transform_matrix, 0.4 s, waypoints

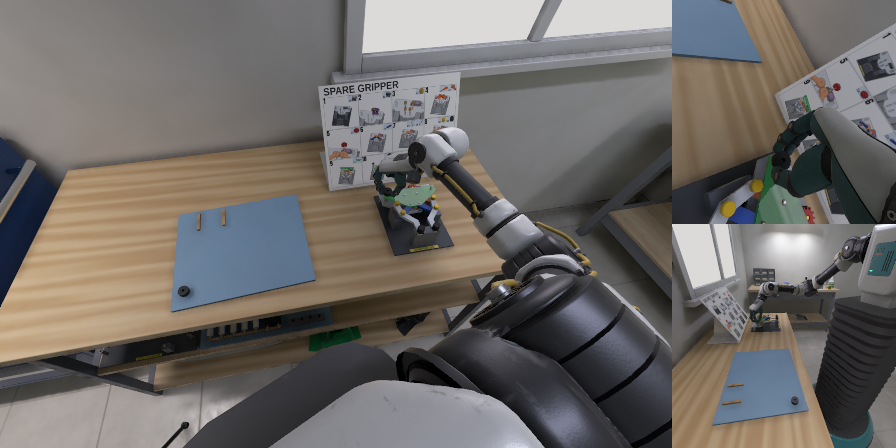R 464 -462 886, -1 1 -100, 93 37 0, 17, tips 13 31 124, 24 60 125, 7 66 125, -10 41 57, -22 41 51. Base. Head -31 53. Camera 59 -43 1494, 51 -31 -80, -52 -85 0
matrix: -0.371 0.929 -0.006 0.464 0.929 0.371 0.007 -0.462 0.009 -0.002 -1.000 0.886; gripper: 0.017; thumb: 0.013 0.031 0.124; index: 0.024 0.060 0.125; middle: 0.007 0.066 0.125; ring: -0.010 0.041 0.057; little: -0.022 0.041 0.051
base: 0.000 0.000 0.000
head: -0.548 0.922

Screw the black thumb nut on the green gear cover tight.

matrix: -0.409 0.913 -0.006 0.465 0.913 0.409 0.003 -0.463 0.005 -0.004 -1.000 0.886; gripper: 0.002; thumb: 0.020 0.048 0.118; index: 0.022 0.052 0.122; middle: 0.006 0.057 0.122; ring: -0.010 0.043 0.056; little: -0.022 0.042 0.050
base: 0.000 0.000 -0.001
head: -0.547 0.922
